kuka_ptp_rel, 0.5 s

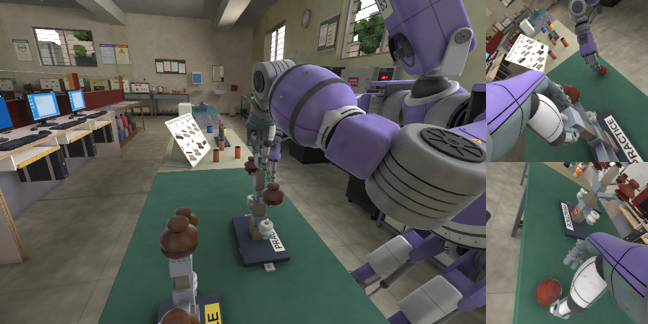R joints 116 82 -106 106 119 -50 -65, 423 -304 83, 0 0 -100, 31 95 0, 66, tips 15 6 125, 24 87 125, 7 88 125, -10 41 65. L joints 112 33 -65 99 95 -75 -14, 504 7 268, 0 0 -100, -21 98 0, 28, tips 15 -24 124, 23 -67 125, 6 -66 126, -10 -42 56. Torso joints 384. Base. Camera 557 574 456, -1 -94 -34, -100 0 2

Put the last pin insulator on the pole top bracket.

R: PTP_REL {A1 -7.24, A2 -3.41, A3 -1.24, A4 -4.24, A5 2.22, A6 6.67, A7 -6.37}
R: GRIP(51.4)
R: SET_thumb({thumb_x 0.0, thumb_y 7.1, thumb_z 0.0})
R: SET_index({index_x 0.0, index_y -10.3, index_z 0.0})
R: SET_middle({middle_x 0.0, middle_y -9.2, middle_z 0.0})
L: PTP_REL {A1 -2.15, A2 0.31, A3 -0.47, A4 0.70, A5 -1.46, A6 1.60, A7 -2.40}
L: GRIP(13.0)
